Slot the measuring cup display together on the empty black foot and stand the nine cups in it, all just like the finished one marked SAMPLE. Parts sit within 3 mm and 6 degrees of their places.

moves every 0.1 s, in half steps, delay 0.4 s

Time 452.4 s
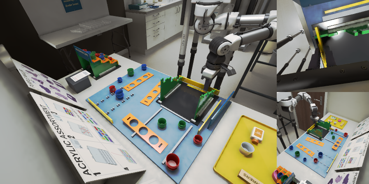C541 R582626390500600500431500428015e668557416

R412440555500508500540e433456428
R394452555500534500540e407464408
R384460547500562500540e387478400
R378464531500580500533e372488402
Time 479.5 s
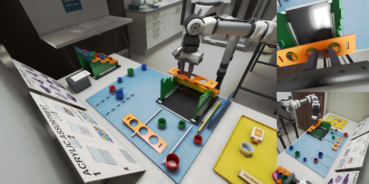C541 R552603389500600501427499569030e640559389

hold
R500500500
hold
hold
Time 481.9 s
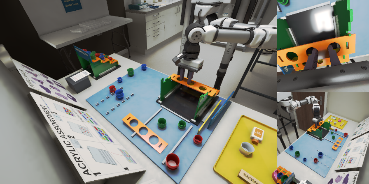C541 R551610387497600497428500570030e642565390

hold
hold
R500502500504500496500
R500506500509500492500
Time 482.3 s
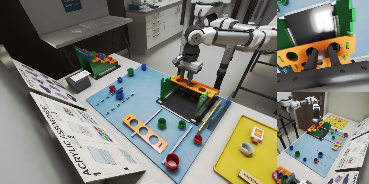C541 R551612387497600497428500570030e642566390

R500506500507500493500
R500504500503500497521
hold
hold
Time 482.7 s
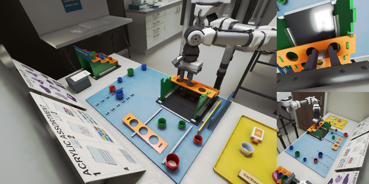C541 R551613387498600499428500570029e642566390

hold
hold
hold
R500498500
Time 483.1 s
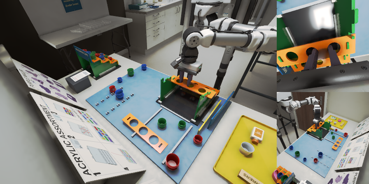C541 R551613387501600501428500570029e640566388

R500482500e499484499
R501464499500494500500
R515452492500470500500
R529456485500442500500e527472519
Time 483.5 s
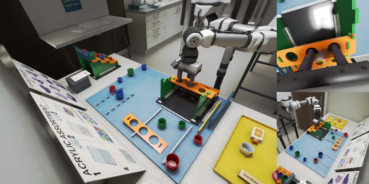C541 R551613387500600501428499570050e640566389

R542470478500418500500e539470529
R548488476500406500500e545476535
R551498473500400500500e547484538
R551502473499400499473e543488536
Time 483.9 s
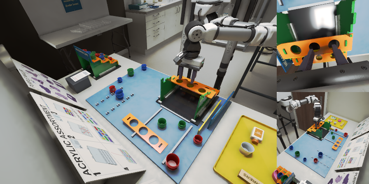C541 R553606386500600501419499559050e641562389

R551502473499400499500e536488535
R550502474500400500500e535486536
R551500473500400500500e533480537
R551500473500400500500e529482536
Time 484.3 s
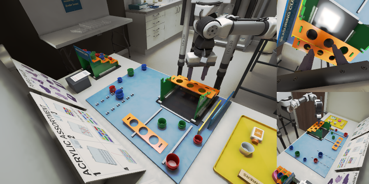C541 R563603381500600501400500496050e650557396

R550502474500400500500e529484536
R550502474500400500500e525484534
R551502473500400500500e521484532
R551502473500400500500e521484532
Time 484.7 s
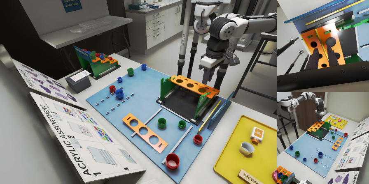C541 R573604376500600500427500431023e657554403

R550502474500402500500e520484531
R551504476500402500500e514484528
R548516476500406500500e514492525
R542530478500418500500e512500519
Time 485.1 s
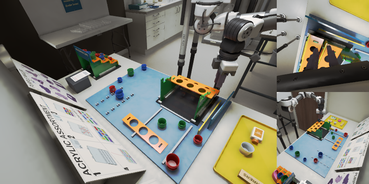C541 R584604370500600500491500400024e663551411

R526540487500448500500
R512542495500476500500
R501528499
hold
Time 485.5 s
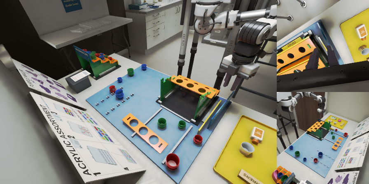C541 R594607365500600500556500417024e667548417

hold
hold
R500514500
R500530500499502499500
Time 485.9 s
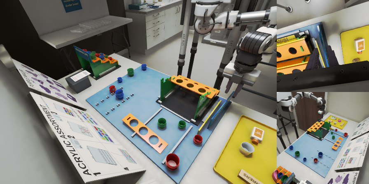C541 R596613364500600501569501428023e668551418

R499544501
R499544501
R501536501
R501524499e497504497
R500514500e499500499
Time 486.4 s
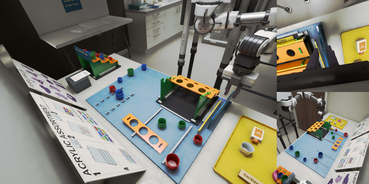C541 R596617364500600500569500427023e668553418

hold
hold
R500500500500500500476
hold
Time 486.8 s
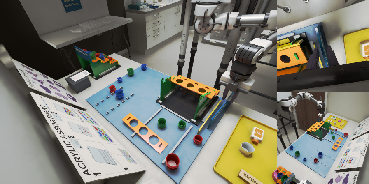C541 R596624364501600500569500427023e668556417

R500500500
hold
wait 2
R500496500
R500484500
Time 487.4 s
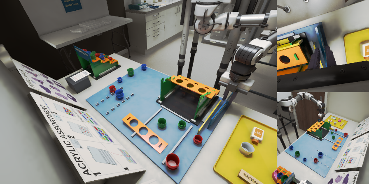C541 R596624364501600500569500427010e668556417

R500466497
R498440486500504500500
R496426477500508500500
R495446483
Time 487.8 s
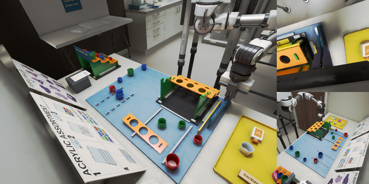C541 R596624364501600500569500427004e668556417

Re495484497
R499498499
hold
R499498499500502500500
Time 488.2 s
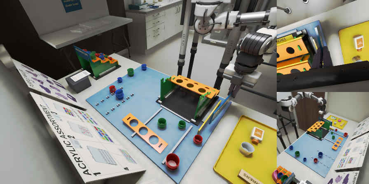C541 R596612361501600500566500425004e667552416

R500484494
R497466484500506500500
R488448457500516500500
R477440429500528500500
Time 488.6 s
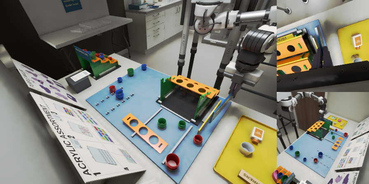C541 R595611361501600500566500425004e666550416

R464444406500540500500e441482434
R455452396499550501500e429486427
R447456402499556501500e423488429
R442460417499558501500e426494438
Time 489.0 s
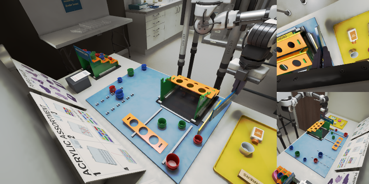C541 R594603355501600501559500419004e664548413

R440460441497560500500e429492448
R437460463497560500500e436488458
R434460489497560500500e446484470
R431460513500560500500e457486479
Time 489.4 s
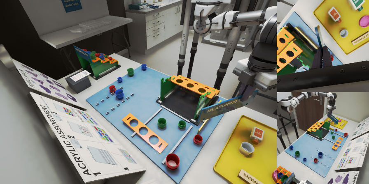C541 R584593335500600501527501404004e650545399

R427462538500560500500e470488487
R424460560500558500500e475488490
R425462581500556500500e479484495
R428468594501554501500e483486496
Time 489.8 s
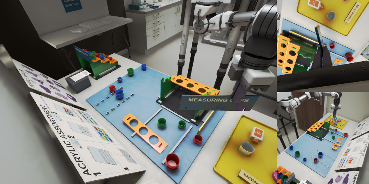C541 R571585329500600501484501401004e637543390

R440492589501544501500e488496495
R455514573501532501500e492506494
R475532544501516501500
R491536516501506501500
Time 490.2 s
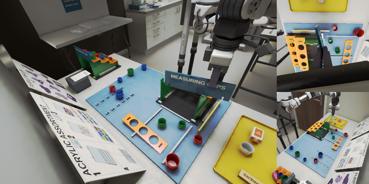C541 R556577342501600500445500416004e631540387

R500524500
R501508499
hold
hold
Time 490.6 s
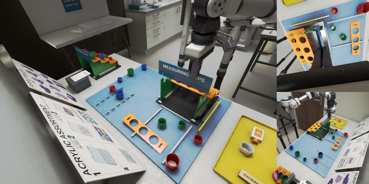C541 R548580355500600500430500429004e630540387

R500506500501500499500
R501512499500498497500
R500518500
R500518500
R500518500
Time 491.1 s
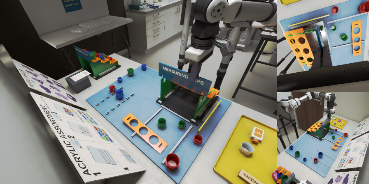C541 R548582355500600500430500429004e630542386

R500520500
R500520500
R500520500e503506500
R500522500e503504500
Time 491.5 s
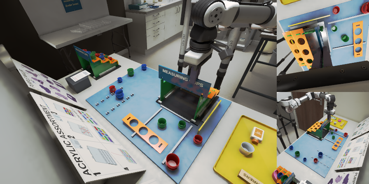C541 R548586355501600500431501428004e630544386

R500520500
R500512500
R501506499500500500500
hold
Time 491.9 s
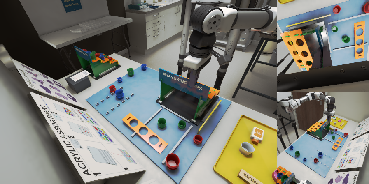C541 R548590355501600500431501428004e630546385

hold
R500506500499500499511
hold
hold
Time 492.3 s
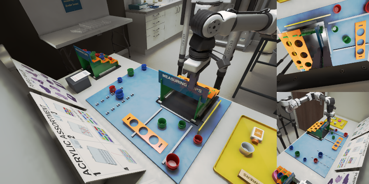C541 R548592355500600501431501428004e631547385

hold
hold
hold
R500496500
R500482500
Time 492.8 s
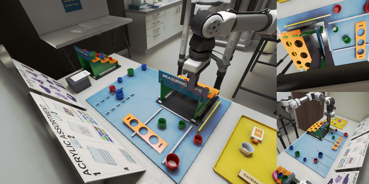C541 R548593355500600501431501428015e631547386

R501464501501498499500
R513446518503486497500
R529444538507470496500e519460521
R553474560510442493500e545464535
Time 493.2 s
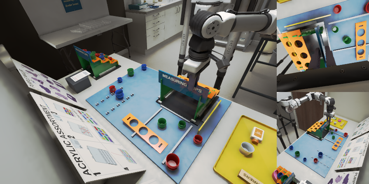C541 R548592355501600500431501428015e631547385

R574510571516418491514e568482546
R584540561520406493500e581504551
R586554539523404496500e581516554
R582564507523402501500e578530554
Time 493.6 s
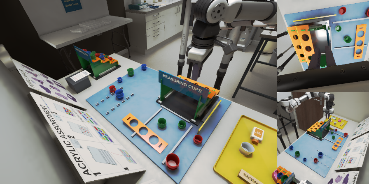C541 R552582360503600504442504419015e632541387

R578572482522404504500e569540551
R573580456519410507500e557548543
R564588443517420507500e541550531
R548594443511440506500e526554517
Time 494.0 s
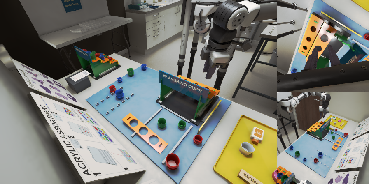C541 R568590370500598518504518402029e647540398

R534596454507458505500e515554508
R517580474503478503500e507544502
R506556489
R500528497
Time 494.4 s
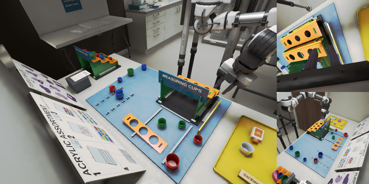C541 R583607361481595526559532425029e659550407

hold
hold
R499498501500500500500
R499502501
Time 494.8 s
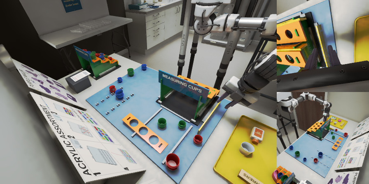C541 R586622356476594525568535435029e662559407

R496514504
R491528508499500501500
R488538511
R489542512
R491536511
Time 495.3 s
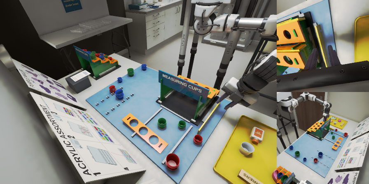C541 R586623357476594525568535435029e661560407

R494524505e499506499
R496510501
R499504501
R500502500
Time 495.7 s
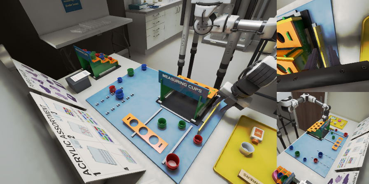C541 R583631359475594524567535435029e662564407

R501500499500500500471
hold
hold
hold
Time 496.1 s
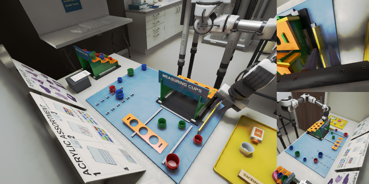C541 R583633359475594524567535435029e661565407

hold
hold
hold
hold
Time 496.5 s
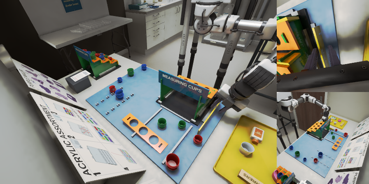C541 R583633359475594524567535435022e661565407

R500498500
R500482500
R503464500
R511438506497500497500
R518422511496500496500e510446518
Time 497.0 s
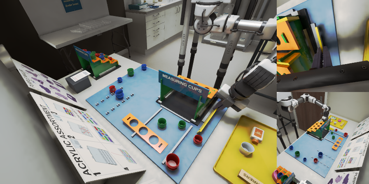C541 R583633359475594524567535435004e661565407

R514444509496500496500e506456513
R505478503e501482504
Re500500500
hold
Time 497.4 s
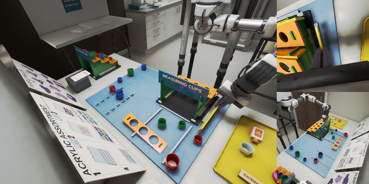C541 R584626359476594523568534434004e662562408

R501498501
R507484507496500496500
R516466515491500490500
R530440527483500483500
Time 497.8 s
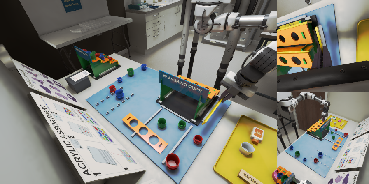C541 R586619360478595522568531434004e663556410

R540420542480502480500
R548408556479508479500e523418574
R543408563480518480500e518420578
R518426553485538486500
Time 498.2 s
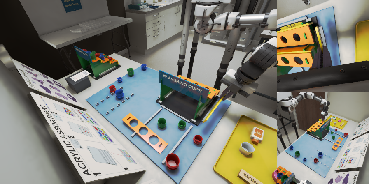C541 R587616362481596519569527433004e664553412

R489452539492558491500
R466476519497570497500
R452490506499572499500e483514457
R440496492500570500500e471512440
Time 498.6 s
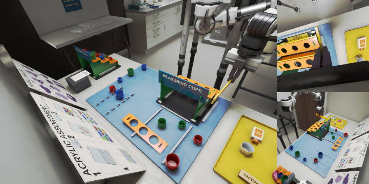C541 R596598372496600504567506426004e669537426

R429498483500570500500e457508428
R421502474500570500500e449516419
R418506471499570501500e442516420
R421508472499570501500e443520427
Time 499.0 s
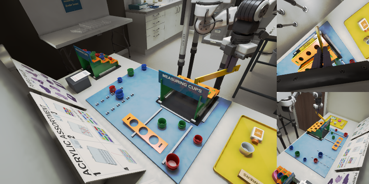C541 R591591378500600500528500404004e668537424

R429510472499568501500e443520436
R438514475500564500500e449522446
R449520479500554500500e459524457
R465528485499536501500e472522472
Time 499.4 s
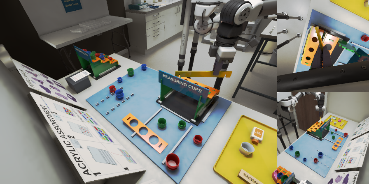C541 R575591373500600501478501402004e657540408

R481530490499520501500
R492520497
hold
hold
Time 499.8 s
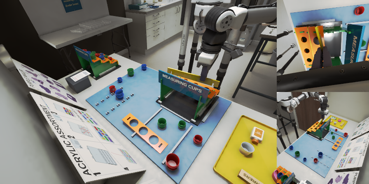C541 R562594368501600501437501422004e647544396

hold
hold
R503504500
R503510500503502500500
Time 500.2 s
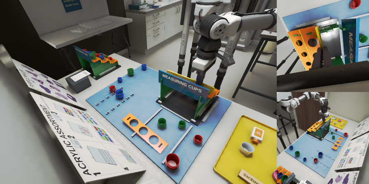C541 R559599367500600500431500428004e645547394

R503516500
R500518500500500500500
R500520500
R500520500
R500520500
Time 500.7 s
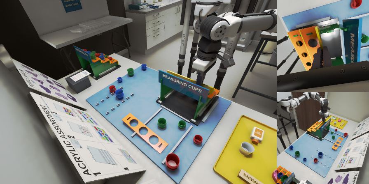C541 R560600367500600501430501428004e645547394

R500520500
R500522500
R500520500e500500500
R500512500e500498500
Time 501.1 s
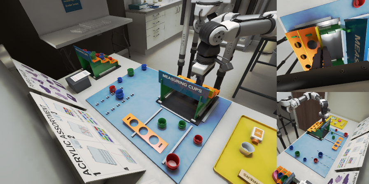C541 R560604367500600501430501428004e645550394

hold
hold
hold
R500502500500500500511
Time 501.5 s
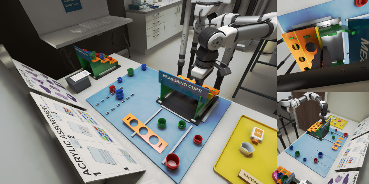C541 R559608367500600501431500428004e645551393

hold
hold
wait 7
R500498500
R500482500
